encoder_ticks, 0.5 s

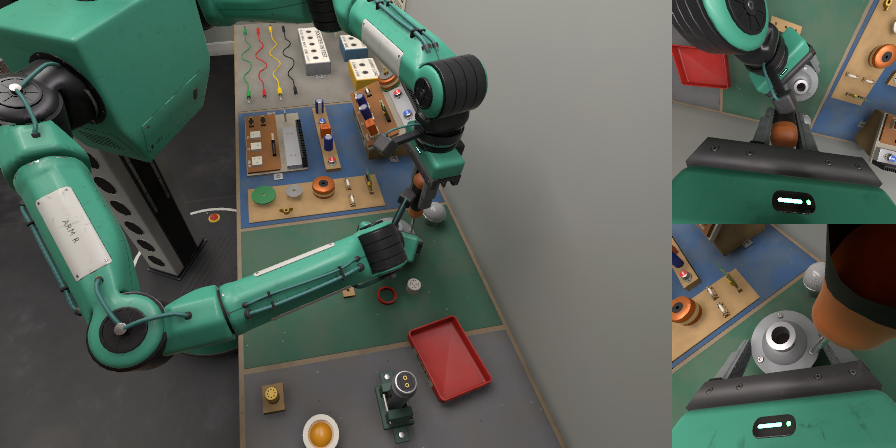R joints 67 36 -71 82 105 -63 -53, 674 -86 852, 2 70 -71, 100 -3 0, 98. L joints 103 -10 -99 41 107 -93 -96, 710 -107 1014, 0 1 -100, -56 83 1, 29. Torso joints 561. Base. Camera 709 -579 1497, -19 59 -78, 95 32 0
2810,2454,1242,2982,3242,1336,1443,98,3219,1938,918,2512,3262,995,951,29,561,0,0,2048

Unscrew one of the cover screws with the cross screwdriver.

2810,2453,1242,2980,3243,1336,1442,88,3210,1946,944,2527,3231,990,471,0,561,0,0,2048
